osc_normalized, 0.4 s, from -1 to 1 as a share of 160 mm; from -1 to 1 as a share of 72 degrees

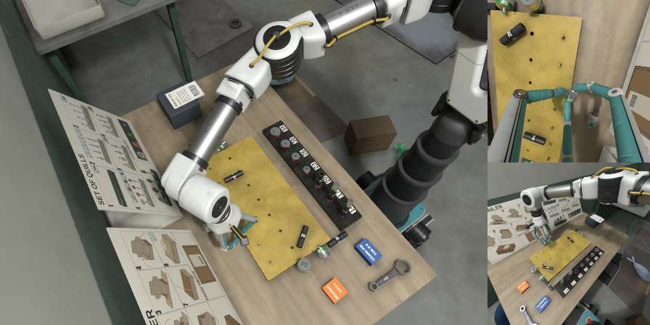R 639 -137 53, -19 3 -98, 89 -42 -18, 21, tips 0 -11 197, 18 5 199, -20 8 199. Base. Camera 765 130 946, -25 -43 -87, -82 57 -4

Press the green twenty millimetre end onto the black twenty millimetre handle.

[-0.476, -0.094, 0.010, 0.001, 0.000, -0.360, 0.85, 0.000, -0.038, 0.012, 0.055, 0.043, 0.030, -0.030, 0.029, 0.026, 0.000, 0.000, 0.000]
